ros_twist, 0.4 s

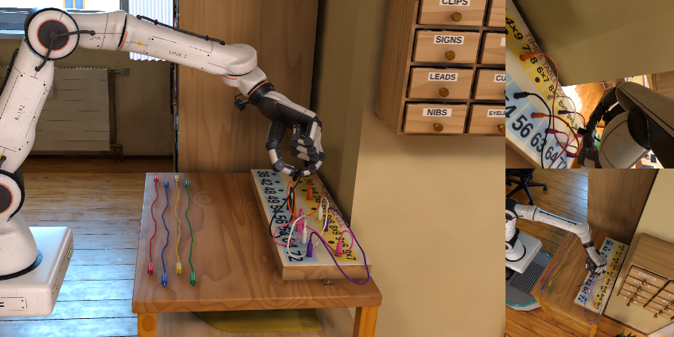R 717 8 945, -1 -58 -81, 100 1 -1, 0, tips 25 53 155, 28 79 157, 9 64 89, -15 61 79, -31 59 72. Base. Camera 454 -1249 1438, 12 93 -35, 99 -11 5

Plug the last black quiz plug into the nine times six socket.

twist: {linear: {x: 0.127, y: -0.192, z: -0.022}, angular: {x: -0.24, y: 0.00, z: -0.08}}
gripper: {position: 0.000}
thumb: {thumb_x: 0.000, thumb_y: 0.000, thumb_z: 0.000}
index: {index_x: 0.000, index_y: 0.000, index_z: 0.000}
middle: {middle_x: 0.000, middle_y: 0.000, middle_z: 0.000}
ring: {ring_x: 0.000, ring_y: 0.000, ring_z: 0.000}
little: {little_x: 0.000, little_y: 0.000, little_z: 0.000}
cmd_vel: {linear: {x: 0.000, y: 0.000}, angular: {z: 0.000}}
